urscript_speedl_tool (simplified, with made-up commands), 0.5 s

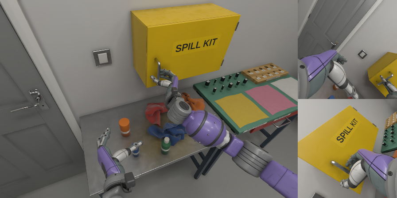R 49 425 589, -73 0 68, 68 0 73, 45, tips 15 16 124, 21 77 125, 4 77 125, -12 77 122. L -74 453 278, 37 26 89, 92 0 -38, 96, tips 15 12 123, 21 -106 124, 4 -106 125, -13 -107 122. Base. Camera 824, 1 70 71, 100 -2 0

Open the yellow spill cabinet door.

right: speedl(in_tool([0.000, 0.000, 0.000, 0.00, 0.00, 0.00]), a=5)
right: rq_move(177)
right: set_thumb([0.000, 0.010, 0.000])
right: set_index([0.000, -0.014, 0.000])
right: set_middle([0.000, -0.014, 0.000])
right: set_ring([0.000, -0.014, 0.000])
left: speedl(in_tool([0.000, 0.000, 0.000, 0.00, 0.00, 0.00]), a=5)
left: rq_move(0)
left: set_thumb([0.000, 0.000, 0.000])
left: set_index([0.000, 0.000, 0.000])
left: set_middle([0.000, 0.000, 0.000])
left: set_ring([0.000, 0.000, 0.000])
set_base([0.000, 0.000, 0.000])
